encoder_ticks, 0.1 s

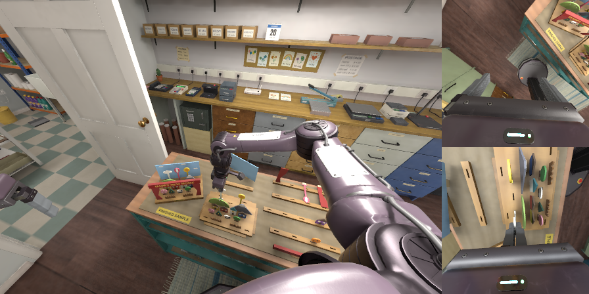R joints 82 36 -105 85 -70 -4 88, 497 -177 140, 0 1 -100, -77 64 1, 3. L joints -15 135 21 113 -70 39 134, 419 344 431, 0 0 -100, -1 -100 0, 110. Torso joints 895. Base. Head -22 42. Camera 122 -19 777, 69 -29 -67, -38 -93 1
2983,2459,854,3016,1255,2005,3054,3,1874,3587,2283,3331,1253,2489,3576,110,895,0,0,2048,1795,2527

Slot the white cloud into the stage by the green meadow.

2976,2455,852,3008,1262,2002,3050,0,1875,3587,2283,3332,1253,2489,3576,110,895,0,0,2048,1796,2527
